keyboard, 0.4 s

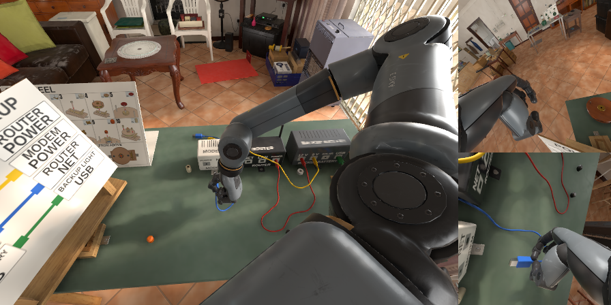R -44 556 303, -68 73 9, 64 64 -43, 0, tips 15 37 107, 24 50 109, 6 45 63, -14 43 56. L -564 113 26, -1 99 10, 91 -3 42, 7, tips 17 -30 107, 25 -62 109, 6 -44 75, -13 -40 67. Base. Head -35 50. Camera 614, 0 77 64, 100 0 0

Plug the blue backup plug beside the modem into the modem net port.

R> d9 f9 w3 e3 j14 thumb 0 2 0 index 0 -2 -1
